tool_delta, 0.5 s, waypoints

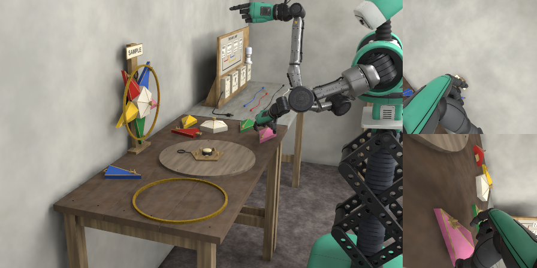R 309 685 2033, 25 80 55, -91 0 42, 49, tips 15 3 124, 15 91 125, 6 44 74, -10 40 66, -21 39 60. L 171 110 1829, -49 13 86, 87 10 48, 72, tips 15 12 123, 15 -106 124, 6 -44 74, -10 -40 66, -21 -39 60. Base. Camera 720, 0 33 95, 100 0 0

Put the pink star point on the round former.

R513499517500500500501t500500500i500501500m500500500r500500500l500500499 L500500500500500500499t500500500i500500500m500500500r500500500l500500500
